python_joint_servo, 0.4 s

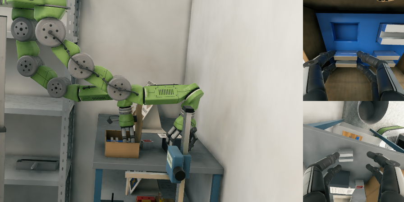R joints 22 45 6 45 57 -123 -151, 628 -352 84, 3 25 -97, -99 11 0, 66, tips 18 -41 147, 18 41 147, -18 41 147, -18 -41 147. L joints -40 9 38 51 32 -108 -40, 494 -130 41, 16 -7 -99, 41 91 0, 51, tips 19 14 147, 18 -52 147, -18 -52 146, -18 15 147. Torso joints 807. Base. Camera -371 -1724 537, 51 84 -15, 86 -51 8
right.servo_j([0.380, 0.784, 0.106, 0.780, 0.988, -2.149, -2.639])
right.gripper.move(0.066)
right.move_thumb(0.018, -0.041, 0.147)
right.move_index(0.018, 0.041, 0.147)
right.move_middle(-0.018, 0.041, 0.147)
right.move_ring(-0.018, -0.041, 0.147)
left.servo_j([-0.693, 0.165, 0.668, 0.889, 0.554, -1.887, -0.695])
left.gripper.move(0.051)
left.move_thumb(0.019, 0.014, 0.147)
left.move_index(0.018, -0.052, 0.147)
left.move_middle(-0.018, -0.052, 0.146)
left.move_ring(-0.018, 0.015, 0.147)
torso.move(0.807)
base.move(0.000, 0.000, 0.000)

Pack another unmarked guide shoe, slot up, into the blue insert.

right.gripper.move(0.067)
right.move_thumb(0.018, -0.042, 0.147)
left.servo_j([-0.693, 0.161, 0.668, 0.892, 0.553, -1.884, -0.696])
left.gripper.move(0.071)
left.move_thumb(0.019, 0.029, 0.147)
left.move_index(0.018, -0.059, 0.147)
left.move_middle(-0.018, -0.055, 0.147)
left.move_ring(-0.018, 0.024, 0.148)
